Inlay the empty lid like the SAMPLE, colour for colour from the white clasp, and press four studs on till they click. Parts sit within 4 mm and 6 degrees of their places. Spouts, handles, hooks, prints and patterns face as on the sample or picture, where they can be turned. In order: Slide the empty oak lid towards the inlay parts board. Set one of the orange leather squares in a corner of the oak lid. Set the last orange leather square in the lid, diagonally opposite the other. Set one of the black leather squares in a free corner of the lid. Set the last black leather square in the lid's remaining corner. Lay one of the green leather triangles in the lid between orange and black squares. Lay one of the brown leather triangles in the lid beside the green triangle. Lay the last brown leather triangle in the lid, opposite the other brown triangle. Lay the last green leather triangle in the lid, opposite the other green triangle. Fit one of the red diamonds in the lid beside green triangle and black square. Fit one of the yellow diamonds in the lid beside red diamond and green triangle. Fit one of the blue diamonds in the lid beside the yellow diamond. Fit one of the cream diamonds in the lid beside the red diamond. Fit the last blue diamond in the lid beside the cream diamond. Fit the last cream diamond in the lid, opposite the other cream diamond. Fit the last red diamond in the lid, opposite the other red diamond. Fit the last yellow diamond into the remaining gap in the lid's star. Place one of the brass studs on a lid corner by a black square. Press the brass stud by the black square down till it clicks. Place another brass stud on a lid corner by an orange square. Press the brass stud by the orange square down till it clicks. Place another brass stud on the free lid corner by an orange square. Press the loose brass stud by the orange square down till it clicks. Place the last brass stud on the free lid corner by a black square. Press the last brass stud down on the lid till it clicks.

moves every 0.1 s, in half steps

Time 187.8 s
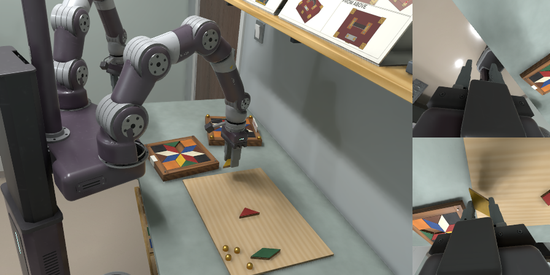C529 R533679522501600500546499411034e501566494 L421658608500600500582500443042e410544570

R405500570501460502500
R405500570501460502500
R405500568501460502500
R405500568501460502500
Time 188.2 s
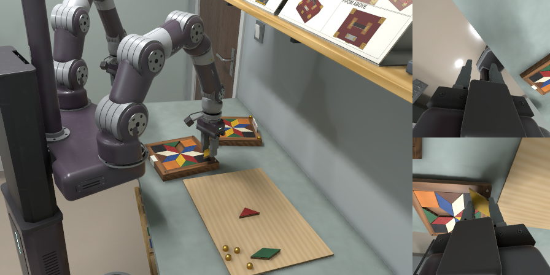C529 R513679537501600500569499428034e490565503 L421658608500600500582500443042e410544570

R405498570501462502500
R409500569503462501500
R414500565503460501500
R428506554501460502500
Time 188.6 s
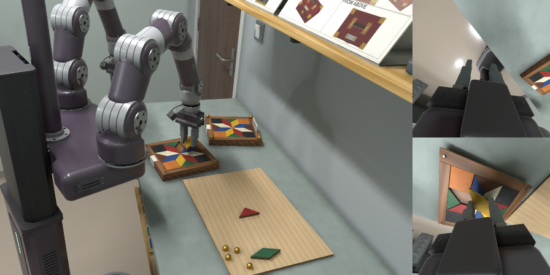C529 R495680551502600500586499450034e480566511 L421658608500600500582500443042e410544570

R442514541501462502500
R463518527501468502500
R478518516503474501500
R491516505503486501500
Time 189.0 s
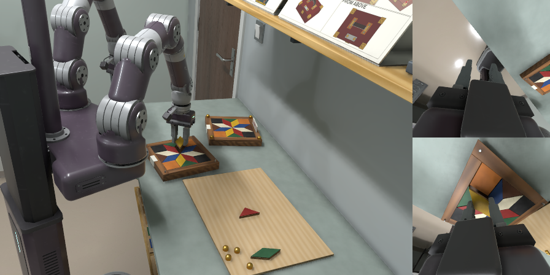C529 R488683557501600500595499469034e475570516 L421658609500600500582500443042e410544570

R497510499
R499504496
R499500498500500500500
R499500498
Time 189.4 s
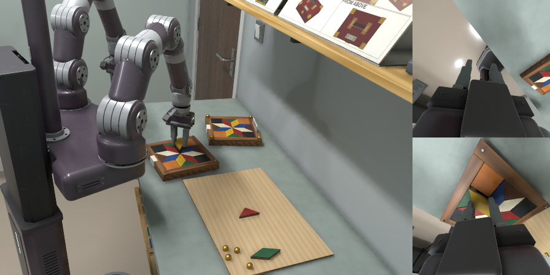C529 R488685557500600500595500470034e475571516 L421658608501600500582500443042e410544570

hold
hold
hold
R501498496
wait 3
R501500497
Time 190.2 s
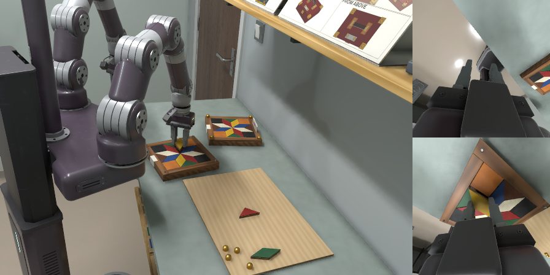C529 R488685556500600500595500470034e475571516 L421658608501600500582499443042e410544570

R501504497
R501508496
R499508496
R499506498
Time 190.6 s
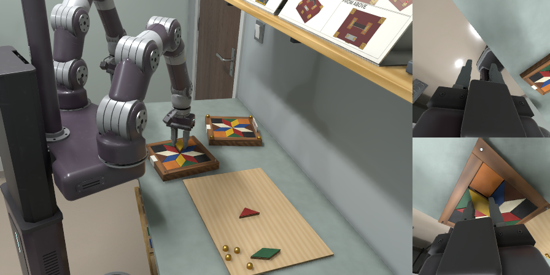C529 R488686556500600500595500470034e475572517 L421658608501600500582500443042e410544570

R499504498
R499502498
hold
hold
hold
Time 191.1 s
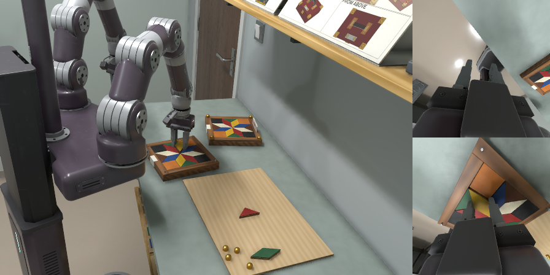C529 R488687556500600500595500470034e476573517 L421658608501600500582499443042e410544570

R499500498500500500510
R499500498500500500503
hold
R501498496
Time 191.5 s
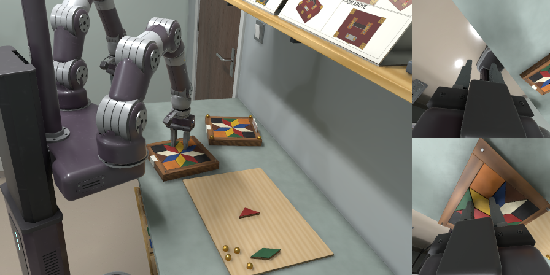C529 R488687556500600500595500470037e476573517 L421658608501600500582499443042e410544570

hold
hold
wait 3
R499488498
R501478496
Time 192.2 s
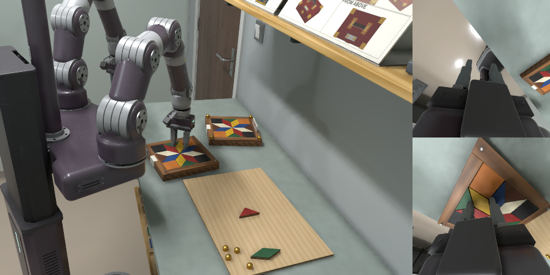C529 R488687556500600500595500470037e476572517 L421658609501600500582499443042e410544570

R506466485500504500500
R513462470500510500488
R525470449500516500500
R538484430500520500500
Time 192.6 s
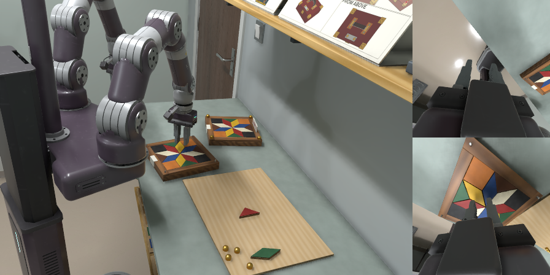C529 R491680551500600501593500464025e477566512 L421658608501600500582499443042e410544570

R547494414500520500500
R550498405500520500500
R551498400500520500500
R552498398497520499500
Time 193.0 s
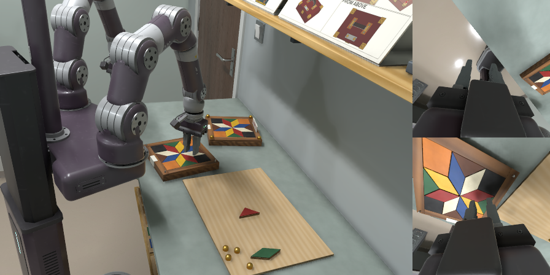C529 R501679532500600501587501451025e483561502 L421658608501600500582499443042e410544570

R553500400497520499500
R553500400497518499500e533494442 Le501500502
R553500400498518501500
R555500399499520498500
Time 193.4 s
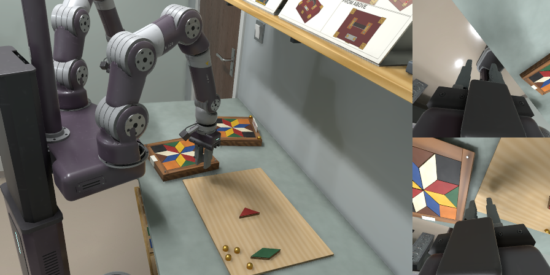C529 R512679512500600501580501439025e490559490 L421658608501600500582499443042e410544570

R555500399499520498500
R553498400497520499500
R550498399497520499500
R548500397497520499500
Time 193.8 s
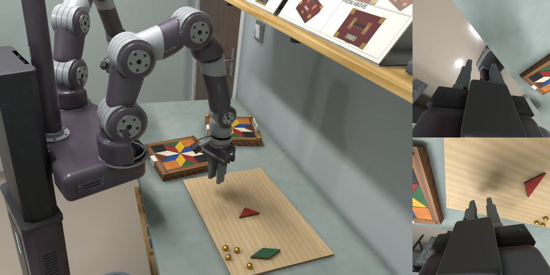C529 R523679491500600501570501428025e497558478 L421658608501600500582499443042e410544570

R542500393497520499500
R535498391497520499500
R526498390499520498500
R520500390499520498500
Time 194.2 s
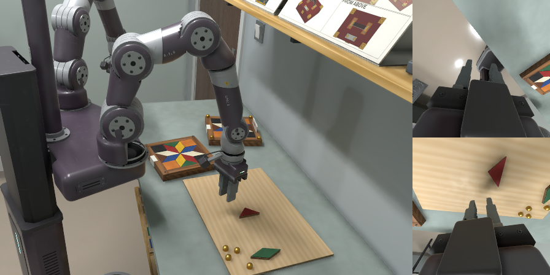C529 R530679469500600501559501419025e501558464 L421658608501600500582499443042e410544570

R517504389497520499500
R519510388497518499500
R518516390498518501500
R516518397498520501500
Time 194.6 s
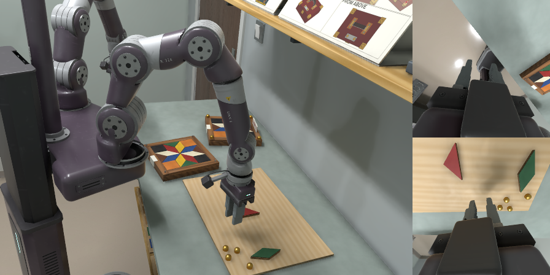C529 R533681447500600501547501412025e504560450 L421658608501600500582499443042e410544570

R513520413497520499500
R510520431497520499500
R505520454497516499500
R504520473497512499500
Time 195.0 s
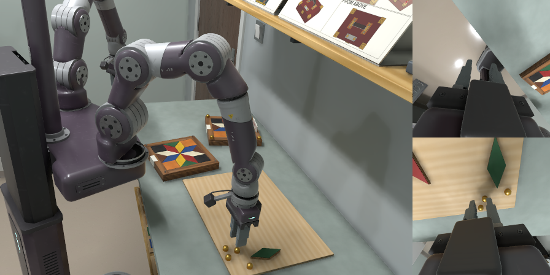C529 R535686432501600501535501406025e507565441 L421658608501600500582500443042e410544570

R502516487
R499512496498504501500
hold
hold
